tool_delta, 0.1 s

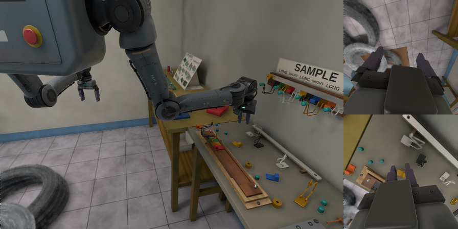R 362 442 792, 22 94 26, 87 -6 -49, 26. L -525 451 1087, 0 100 0, 99 0 -15, 94. Base. Camera 1387, 0 46 89, 100 0 0

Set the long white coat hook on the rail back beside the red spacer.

R541521512493507526500 L500500500 B500500500
